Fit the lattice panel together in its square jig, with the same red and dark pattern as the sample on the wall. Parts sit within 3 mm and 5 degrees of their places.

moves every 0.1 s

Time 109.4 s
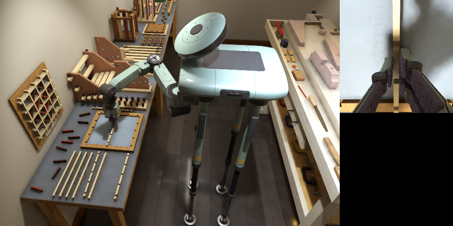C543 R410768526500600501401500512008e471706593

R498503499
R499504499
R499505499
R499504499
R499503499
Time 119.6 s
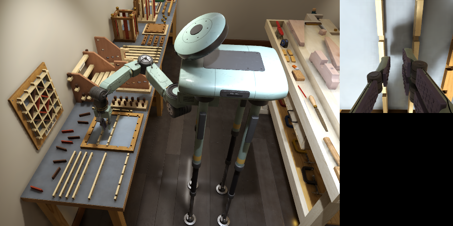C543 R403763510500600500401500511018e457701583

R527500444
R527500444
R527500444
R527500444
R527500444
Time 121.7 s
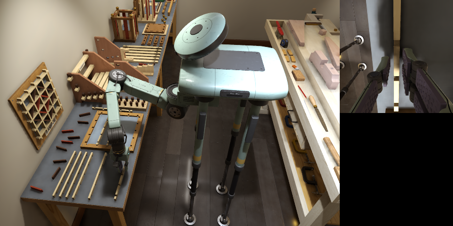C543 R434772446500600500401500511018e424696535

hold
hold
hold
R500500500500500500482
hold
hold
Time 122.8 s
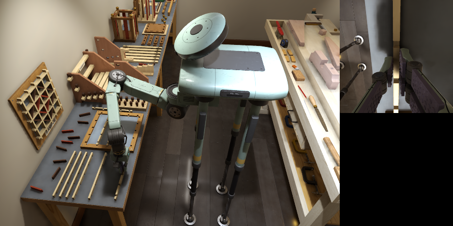C543 R434772446500600500401500511008e424696535

R498468514e509489518
R496473536e517493540
R494484554e524500557
R492493564e532503565
R492499565e537506564
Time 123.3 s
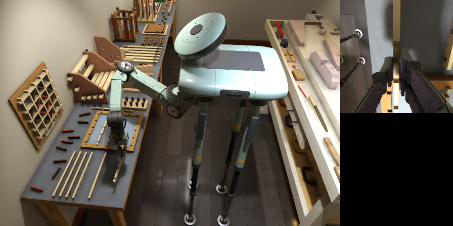C543 R432760465500600499401500511008e434693556

R493501566e542510560
R493501564
R493501564
R492501566
R492500565
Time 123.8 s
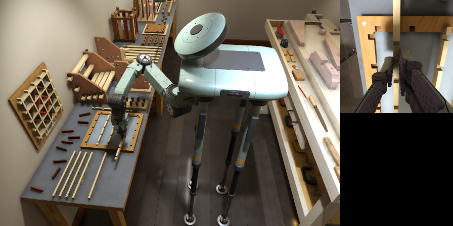C543 R428761498500600499401500511008e459699584

R492500563
R493501556
R495504545
R497508529
R498508514
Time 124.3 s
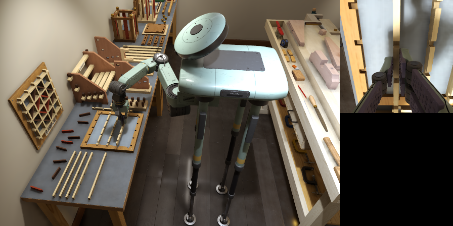C543 R425762524500600499401500511008e481705596

R498504505
hold
R500500500
hold
R500503500
R499508501
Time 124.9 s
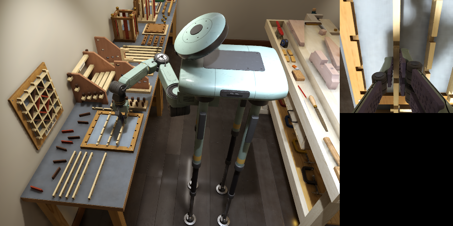C543 R425763525500600500401500511008e481706596

R498511501
R499512500
R501508499
R503504500
R503503499
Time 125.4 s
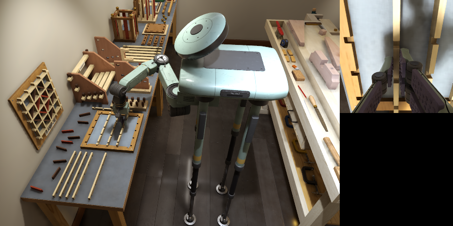C543 R425767525499600500401499511008e481708597

R503504497
R501504496
R498502498
R498502499
R499503499
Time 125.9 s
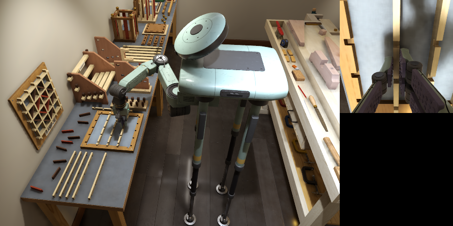C543 R425768525500600500401500511008e480708596

R499505499
R499505499
R499504499
hold
hold
R500500500500500500500
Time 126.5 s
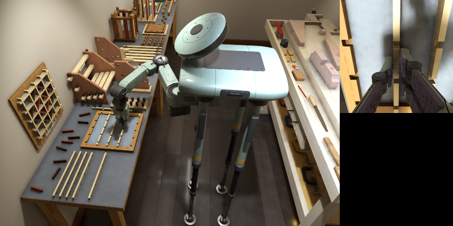C543 R425770525500600500401500511008e480709596

hold
hold
hold
R500500500500500500510
R500500500500500500505
hold
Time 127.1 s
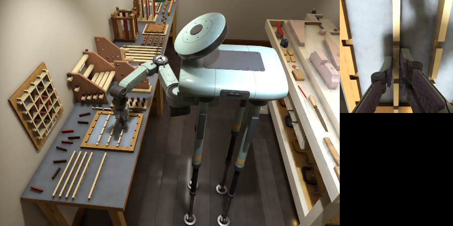C543 R425770525500600500401500511013e480709596

hold
R499495501
R497483503
R493472512500499500500
R486468528500497501500
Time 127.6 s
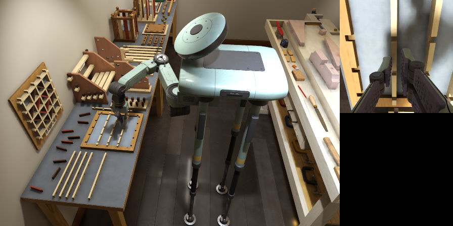C543 R424764527500600500401500511013e481706596

R480469542500496500500
R477471549500495500500
R476472551500495500500
R477473551500495500500e509484498
R476472551501495500500e507477496
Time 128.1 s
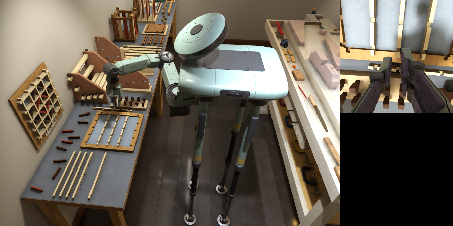C543 R413749550500600499400500503013e489702597

R475472551501495500500e500480495
R476473549501495500500
R476473550501495501500
R477474549501495501500
R478476545501495501500
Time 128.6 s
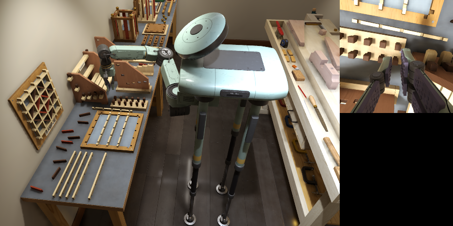C543 R401734577500600499400500494013e486695595

R481480537501496500500
R487486526501497500500
R492492516
R496497507
hold
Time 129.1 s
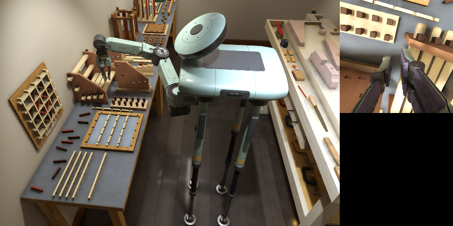C543 R395728589500600499401500489013e481693593

hold
hold
R502512490500492500500
R504524479500483500500e507505504
R506535469500474500500e510506505
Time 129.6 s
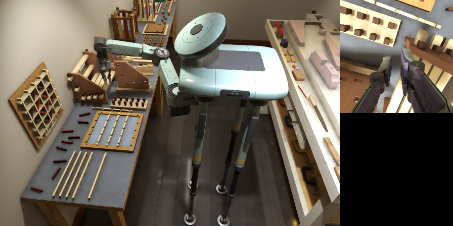C543 R395732585500600500402500478013e482695594

R507538466500470500500e507510505
R508540466500468500500
R508538469499468500500
R509534474499467500500
R510530479499467500500
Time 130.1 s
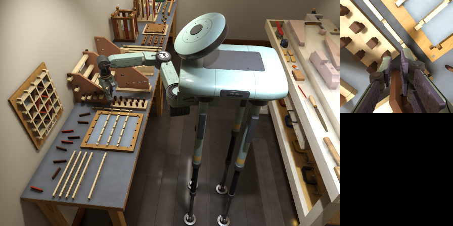C543 R399752569500600500430500429013e485703597

R511524486500468500500
R511519493500469500500
R511516497500470500500
R509515500500474500500
R507514500500481500500
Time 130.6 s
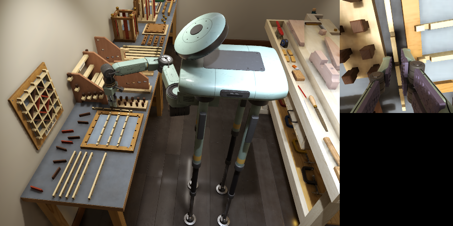C543 R404761565499600500472500404013e488711599

R504513500500489499500
R502507500
R500503500500499500500
R500500500
hold
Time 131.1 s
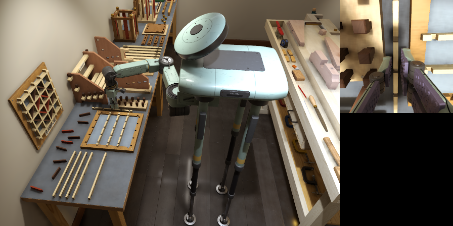C543 R406765565500600500486500401013e489713599

R500501500
R500509500
R500516500500499500500
R500518500
R500514500
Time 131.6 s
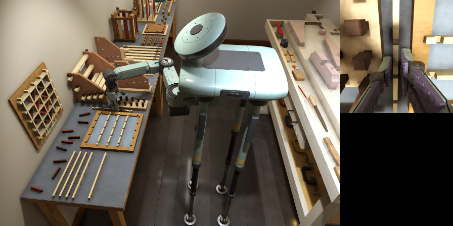C543 R406770565500600500487500401013e489715599

R500508500
hold
hold
hold
R500500500500500500487
hold
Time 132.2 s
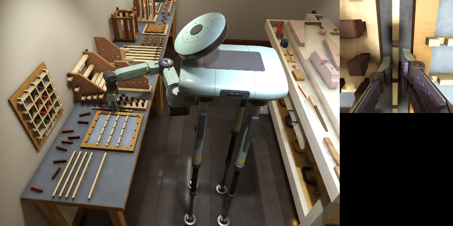C543 R406773565500600500487500401012e489716600

hold
hold
hold
hold
R500492500
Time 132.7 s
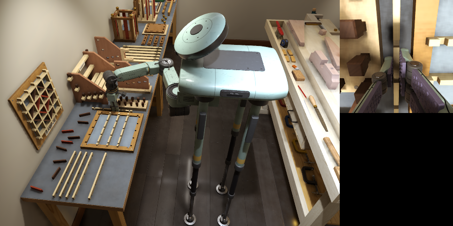C543 R406773565500600500487500401008e489716600

R500478500
R498469491500507500500
R495472475500518500500
R492482462500527500500
R491492458500530500500
